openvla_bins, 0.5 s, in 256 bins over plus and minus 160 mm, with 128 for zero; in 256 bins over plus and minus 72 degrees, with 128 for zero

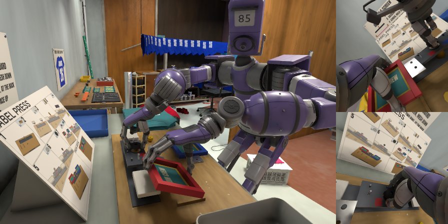R -112 111 655, -3 96 29, -99 -6 10, 29, tips 13 22 124, 24 66 125, 6 66 125, -10 43 56. L -1 147 505, -36 93 6, 88 32 35, 96, tips 16 20 119, 21 -110 121, 4 -109 125, -12 -109 120. Base. Camera 390, 3 -96 -29

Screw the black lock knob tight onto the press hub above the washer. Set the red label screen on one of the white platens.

128 128 128 128 128 128 128 129 121 128 128 136 128 128 138 128 128 128 132 128 128 128 128 128 128 255 128 128 128 128 128 128 128 128 128 128 128 128 128 128 128
